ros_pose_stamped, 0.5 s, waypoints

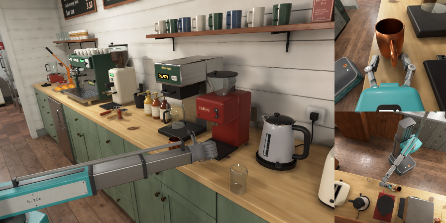R 512 -650 40, 67 66 -34, 71 -71 1, 50. Camera -547 -693 627, 94 9 -33, 7 -99 -7
pose: {position: {x: 0.5118, y: -0.6502, z: 0.0403}, orientation: {x: -0.756, y: -0.316, z: -0.532, w: 0.216}}
gripper: {position: 0.0498}

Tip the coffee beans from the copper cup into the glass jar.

pose: {position: {x: 0.5120, y: -0.6496, z: 0.0412}, orientation: {x: -0.755, y: -0.316, z: -0.532, w: 0.216}}
gripper: {position: 0.0098}
